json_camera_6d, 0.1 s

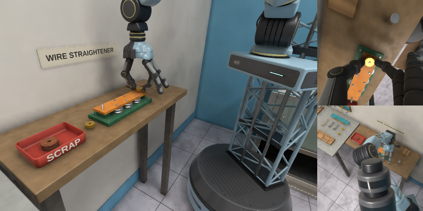R -79 -84 711, -1 90 43, 98 10 -19, 26, tips 0 -27 176, 30 108 170, 0 23 177, -30 94 176. Camera 307, 4 -90 -43
{"arm": {"position": [-0.079, -0.084, 0.711], "rotation": [0.215, -0.419, 0.882, 0.977, 0.098, -0.191], "gripper": 0.026, "thumb": [0.000, -0.027, 0.176], "index": [0.030, 0.108, 0.170], "middle": [0.000, 0.023, 0.177], "ring": [-0.030, 0.094, 0.176]}}

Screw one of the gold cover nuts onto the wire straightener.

{"arm": {"position": [-0.079, -0.085, 0.711], "rotation": [-0.105, -0.440, 0.892, 0.994, -0.041, 0.098], "gripper": 0.028, "thumb": [0.000, -0.029, 0.176], "index": [0.030, 0.109, 0.169], "middle": [0.000, 0.025, 0.177], "ring": [-0.030, 0.095, 0.175]}}
